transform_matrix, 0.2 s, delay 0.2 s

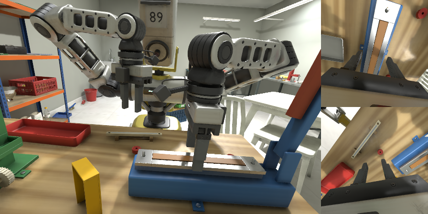R 311 -67 148, 0 1 -100, 50 87 1, 40. L 451 101 99, 0 0 -100, -100 -1 0, 72. Base. Camera 742 23 295, -95 -1 -32, -3 100 7
right matrix: -0.867 0.498 0.000 0.311 0.498 0.867 0.009 -0.067 0.005 0.007 -1.000 0.148; gripper: 0.040
left matrix: 0.008 -1.000 -0.001 0.451 -1.000 -0.008 -0.002 0.101 0.002 0.001 -1.000 0.099; gripper: 0.072
base: 0.000 0.000 0.000

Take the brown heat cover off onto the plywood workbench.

right matrix: -0.867 0.498 0.000 0.311 0.497 0.867 0.008 -0.067 0.004 0.007 -1.000 0.148
left matrix: 0.008 -1.000 -0.001 0.450 -1.000 -0.008 -0.002 0.101 0.002 0.001 -1.000 0.083
